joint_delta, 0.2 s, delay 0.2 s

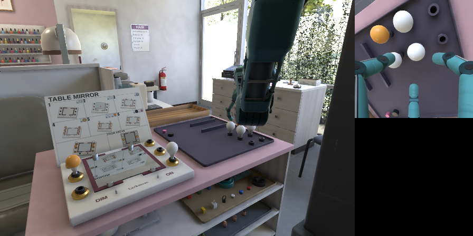R joints 41 23 90 -9 -61 -166, 476 -371 130, 17 -16 -97, -57 79 -23, 72, tips 0 -44 152, 38 22 152, -38 22 152. Torso joints 790. Base. Camera -177 359 427, 82 -48 -30, -51 -86 -2

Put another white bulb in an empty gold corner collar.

R558575335496608508501t500500500i500500500m500500500 B500500500
